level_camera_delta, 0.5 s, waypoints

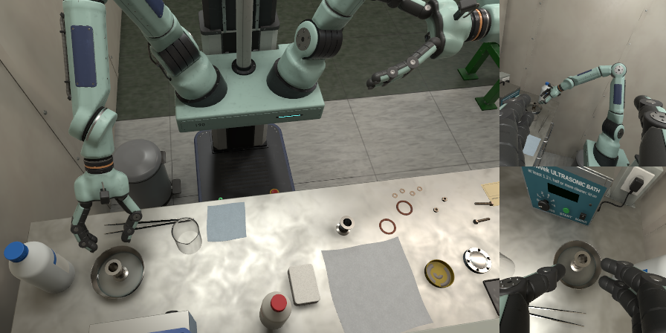R -315 836 299, -1 80 -60, -93 -22 -28, 52, tips 0 -38 177, 15 37 178, -15 37 178. L 249 463 577, -99 7 -8, -11 -42 90, 152, tips 0 92 177, 15 -91 178, -15 -91 178. Camera 1876, 2 86 51, 100 -2 0

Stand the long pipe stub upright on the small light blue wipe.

R502576449501501500501t500500500i500500500m500500500 L500500500
